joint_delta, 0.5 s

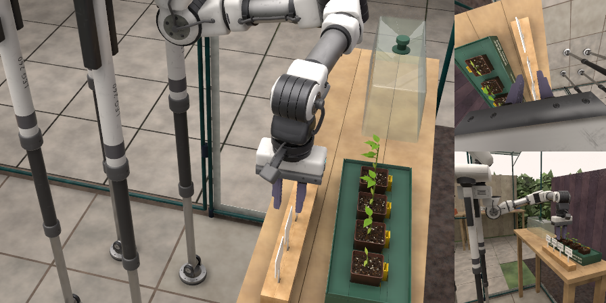R joints -8 105 88 97 75 91 -10, 626 -345 159, 1 1 -100, -99 -17 -1, 28. Torso joints 634. Base. Camera 891 -1147 958, -33 70 -63, 90 43 0

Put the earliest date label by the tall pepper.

R493496504504505496505500 B500500500
